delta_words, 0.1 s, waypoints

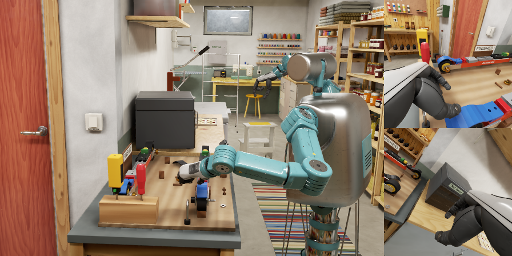R 365 277 2135, -17 98 6, -93 -18 31, 21, tips 15 22 125, 15 72 126, 6 44 74. L 5 471 1317, 4 70 71, 100 0 -6, 23, tips 15 -20 124, 15 -74 125, 6 -44 74. Base. Camera 1495, 0 21 98, 100 -1 0

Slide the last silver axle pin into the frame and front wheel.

R left 1 open 1t500500500i500500499m500500500 L left 7 down 4 near 56 tipaway 4 open 1t500500500i500500500m500500500 B500500500
